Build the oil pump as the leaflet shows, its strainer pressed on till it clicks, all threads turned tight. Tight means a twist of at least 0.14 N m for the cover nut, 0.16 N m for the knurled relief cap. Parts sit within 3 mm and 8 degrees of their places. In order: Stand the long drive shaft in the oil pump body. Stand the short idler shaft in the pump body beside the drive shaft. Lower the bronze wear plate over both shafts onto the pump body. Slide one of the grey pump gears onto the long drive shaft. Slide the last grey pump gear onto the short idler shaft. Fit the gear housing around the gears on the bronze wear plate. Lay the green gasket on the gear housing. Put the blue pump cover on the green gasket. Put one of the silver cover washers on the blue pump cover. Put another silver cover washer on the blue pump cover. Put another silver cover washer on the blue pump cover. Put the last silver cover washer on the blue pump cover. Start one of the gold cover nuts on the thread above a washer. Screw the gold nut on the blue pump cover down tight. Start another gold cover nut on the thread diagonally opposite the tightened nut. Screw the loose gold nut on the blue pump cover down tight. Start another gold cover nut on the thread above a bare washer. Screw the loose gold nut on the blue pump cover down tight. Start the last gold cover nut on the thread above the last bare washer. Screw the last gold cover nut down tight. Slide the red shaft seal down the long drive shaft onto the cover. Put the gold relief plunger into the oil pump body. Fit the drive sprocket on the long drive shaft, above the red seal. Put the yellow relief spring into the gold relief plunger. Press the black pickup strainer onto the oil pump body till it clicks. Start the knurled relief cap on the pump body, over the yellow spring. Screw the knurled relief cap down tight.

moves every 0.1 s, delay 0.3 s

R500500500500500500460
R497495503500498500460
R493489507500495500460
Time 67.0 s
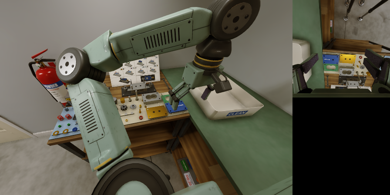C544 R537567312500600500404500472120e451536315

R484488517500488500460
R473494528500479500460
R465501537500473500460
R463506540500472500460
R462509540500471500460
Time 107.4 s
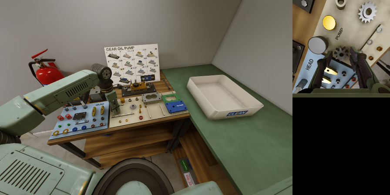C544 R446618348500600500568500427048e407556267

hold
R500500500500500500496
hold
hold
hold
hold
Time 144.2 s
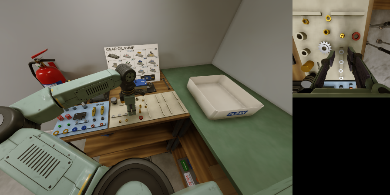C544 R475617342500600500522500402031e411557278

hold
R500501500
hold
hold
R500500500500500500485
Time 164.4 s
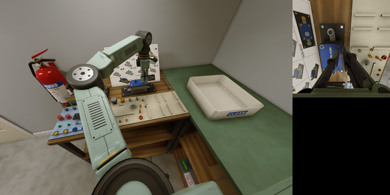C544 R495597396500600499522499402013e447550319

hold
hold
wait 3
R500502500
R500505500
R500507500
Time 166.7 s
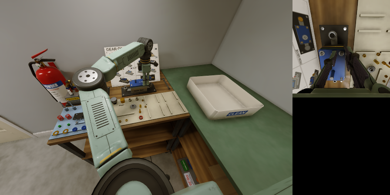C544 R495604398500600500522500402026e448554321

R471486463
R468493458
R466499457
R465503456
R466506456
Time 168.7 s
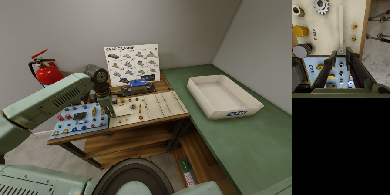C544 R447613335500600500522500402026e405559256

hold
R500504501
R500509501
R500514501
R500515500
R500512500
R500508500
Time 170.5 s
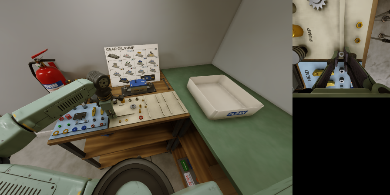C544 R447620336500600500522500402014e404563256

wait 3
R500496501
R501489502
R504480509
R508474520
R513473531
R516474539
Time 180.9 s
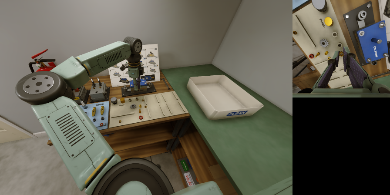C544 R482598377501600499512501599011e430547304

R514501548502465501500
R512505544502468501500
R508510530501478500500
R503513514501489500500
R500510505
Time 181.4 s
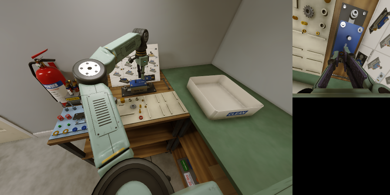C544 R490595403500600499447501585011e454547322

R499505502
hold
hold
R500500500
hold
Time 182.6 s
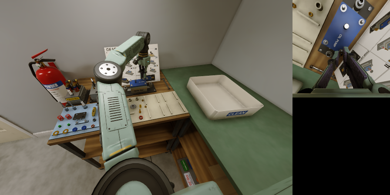C544 R492600411500600500429500571011e463551327

R500505500500522500500
R500502500500542500500
R500502500500552500500
R500502500500554500500
R500502500500554500500
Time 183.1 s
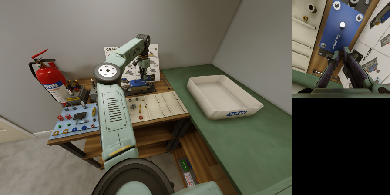C544 R492603412500600500447500585011e462552327

R500502500500554500500
R500502500500554500500
R500502500500555500500
R500502500500555500500
R501502500500555500500
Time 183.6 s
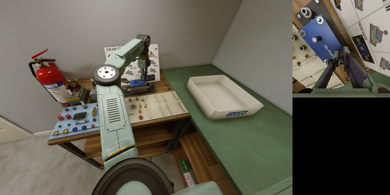C544 R492603412500600500541500591011e461554328

R501502500500554500500
R501502500500555500500
R501502500500555500500
R501502500500555500500
R501502500500554500500
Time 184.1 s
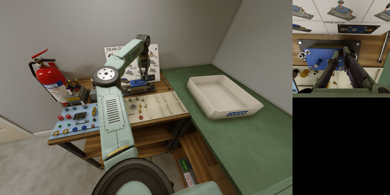C544 R492603412500600500599500514011e461556328

R501502500500555500500
R501502500500554500500
R501501499500555500500
R501501499500554500500
R501501499499555500500
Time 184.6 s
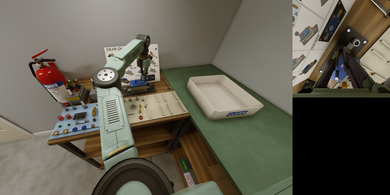C544 R492603412500600500565500424011e460557328

R500501499500555500500
R500501499500554500500
R500501499500554500500
R500501499500554500500
R500501499500555501500
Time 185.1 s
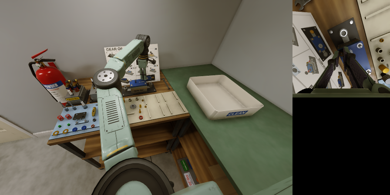C544 R492603412500600501471501404011e460559328

R500501500500555501500
R500501500499555500500
R500501500499551500500
R500501500500533500500
hold
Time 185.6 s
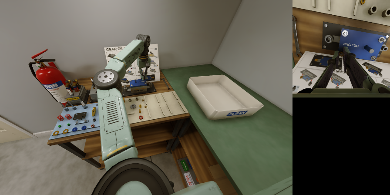C544 R493603412500600500404500472011e460560329

hold
hold
R499501500500500500510
hold
hold
hold
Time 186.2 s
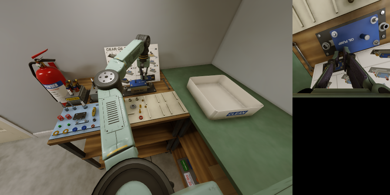C544 R493603412500600500401500511011e461560329

hold
hold
R501500500500488500500
R501500500500467500500
R500500500500452501500
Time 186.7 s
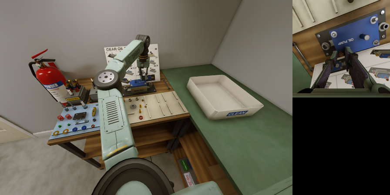C544 R492604412500600500401500511021e460560329

R499500500500446500500
R500499500500446500500
R500500500500446500500
R501500500500445500500
R500500500500445500500
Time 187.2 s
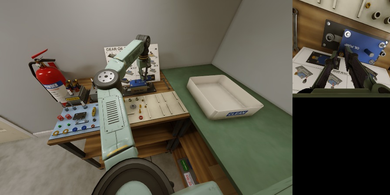C544 R492604412500600500418500443021e460559329

R500500500500446500500
R500500500500446500500
R500500500500446500500
R500500500500445500500
R500500500500446500500
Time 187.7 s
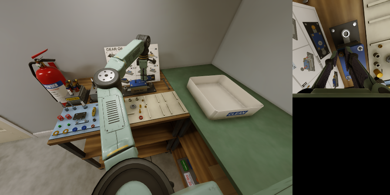C544 R493604412500600500505500400021e461558329

R500500500500445500500
R500500500500446500500
R500500500500446500500
R500500500500446500500
R500500500500446500500
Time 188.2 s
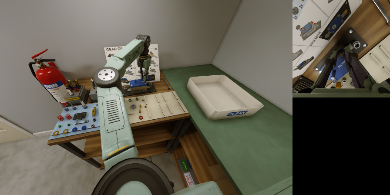C544 R493604412500600500587500451021e461557328

R500500500500446500500
R500500500500446500500
R500500500500445500500
R500500500500446500500e500500500
R500500500500446500500
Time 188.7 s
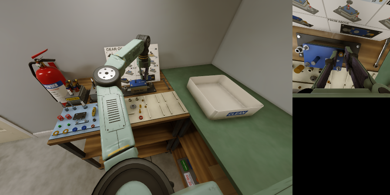C544 R493604412500600500588500547021e461555328

R500500500500446500500
R500500500500446500500
R500500500500446500500
R500500500500459500500
R500500500500479500500
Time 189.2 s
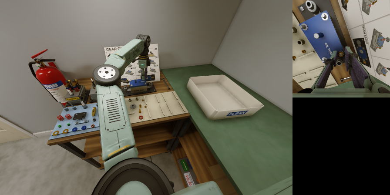C544 R492604412500600500506500600021e461554328

hold
hold
R500499500500500500486
hold
hold
hold
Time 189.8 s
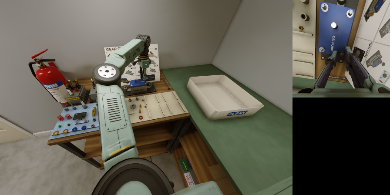C544 R493604412500600500460500592021e461553327

hold
hold
hold
hold
hold
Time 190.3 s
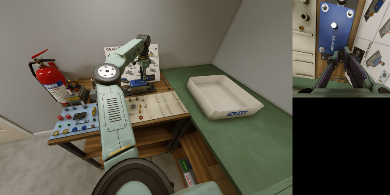C544 R493603412500600500460500591012e461553327

hold
R500500500500504500500
R500500500500522500500
R500500500500542500500
R500500501500552500500
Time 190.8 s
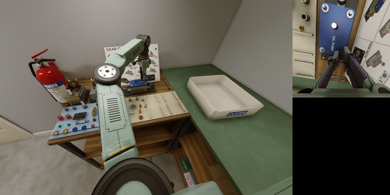C544 R492603412500600500460500592011e461553327

R500500501500555500500
R500500501500554500500
R500500500500554500500
R500500500500555500500
R500500500500554500500
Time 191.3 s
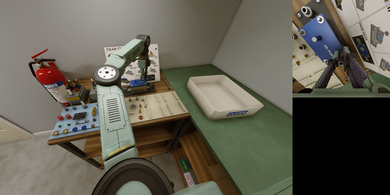C544 R492604412500600500539500592011e461555328

R500500500500554500500
R501500500500554500500
R501500500500555500500
R501500500500554500500
R501500500500555500500
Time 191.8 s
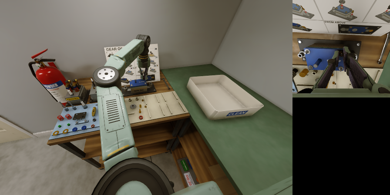C544 R492604412500600500597500526011e461556328

R500500500500553500500
R500500500499553500500
R500500500500554500500
R501500500500555500500
R500500499500554500500
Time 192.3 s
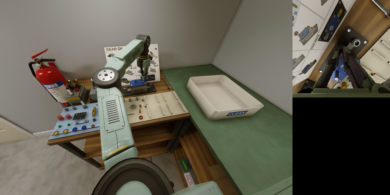C544 R492604412500600500566500425011e460558328

R500500499500555500500
R500500499499554500500
R500500499499554500500
R500500499500554500500
R500500499500554500500
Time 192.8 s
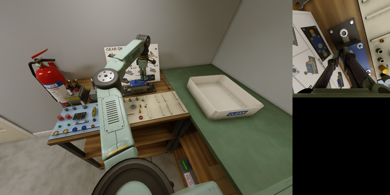C544 R492604412500600500471500404011e460559328

R500501500499554500500
R500500500499555500500
R500500500500550500500
R499500500500532500500
hold
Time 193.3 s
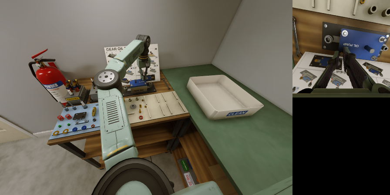C544 R493604412500600500407500464011e461560329

hold
hold
R500500500500500500510
hold
hold
hold
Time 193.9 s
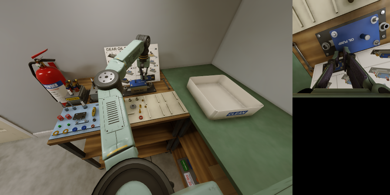C544 R492604412500600500401500511011e461560329

hold
hold
R500500500500488500500
R500500500500467500500
R500500500500451500500
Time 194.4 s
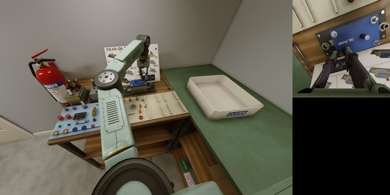C544 R492604412500600500401500511021e461560329

R500500500500446500500
R500500500500446501500
R500500500500446501500
R500500500500446500500
R500500500500445499500
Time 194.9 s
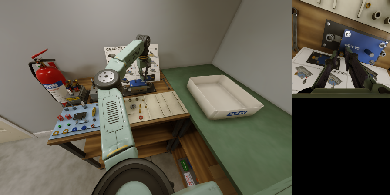C544 R492604412500600500418500442021e461560329

R500500500500446500500
R500500500500446500500
R500500500500446500500
R499500500500446500500
R500500500500446500500
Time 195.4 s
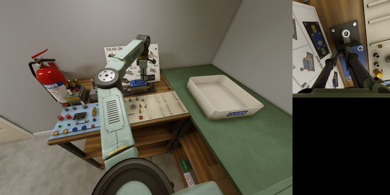C544 R493604412500600500505500400021e461558329

R500500500500447500500
R500500500500445500500
R500500500500446501500
R500500500500445501500
R500500500500445500500
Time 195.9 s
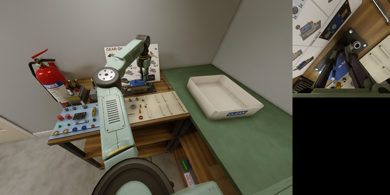C544 R492604412500600500582500442021e461557328

R500500500500446500500
R500500500500446500500
R501500500500446500500
R500500500500446500500
R500500500500446500500e499500499
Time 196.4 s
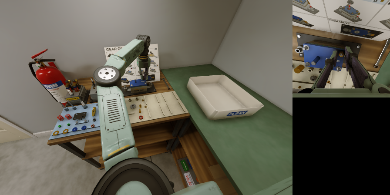C544 R492604412500600500588500547021e461556328

R500500500500445500500
R500500500500446500500
R500500500500446500500
R500500500500458500500
R500500500500480500500
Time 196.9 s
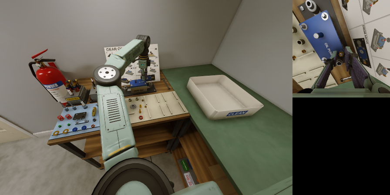C544 R492604412500600500517500599021e461555328

hold
hold
hold
R500500500500500500486
hold
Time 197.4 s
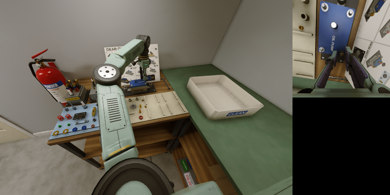C544 R493604412500600500460500591021e461554328

hold
hold
hold
hold
hold
hold
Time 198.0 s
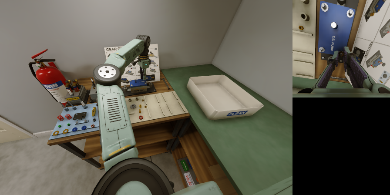C544 R493604412500600500460500591013e461554328

hold
hold
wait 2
R500500500500512500500
R500500500500534500500
R500500500500548500500
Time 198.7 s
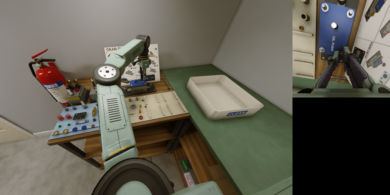C544 R493604412500600500460500591011e461554328

R500500500500553500500
R500500501500554500500
R500500501500554500500
R500500500500553500500
R500500500500554500500
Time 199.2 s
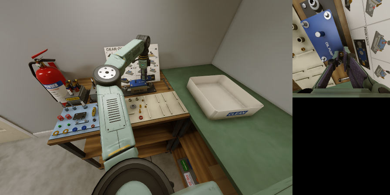C544 R492604412500600500521500598011e461555328

R500500500500554499500
R501500500500555499500
R501500500500554500500
R501500500500554500500
R501500500500555499500
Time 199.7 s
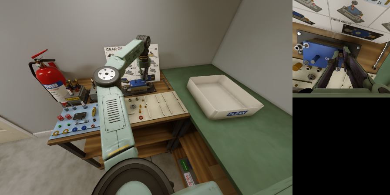C544 R492604412500600500594500535011e461556328

R500500500500554499500
R500500500500553499500
R501500500500554500500
R501500500500555500500
R501500499499554500500
